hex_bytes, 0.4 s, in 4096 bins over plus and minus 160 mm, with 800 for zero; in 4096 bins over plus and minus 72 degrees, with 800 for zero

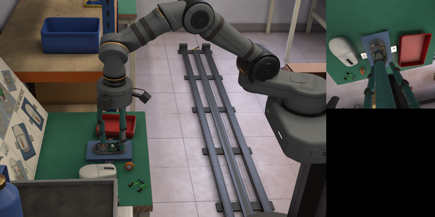R -114 804 1080, -1 100 0, -57 0 82, 59. Camera 851, 2 54 84, 100 -4 0

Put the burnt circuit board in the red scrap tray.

7FE7F98AA800800800890
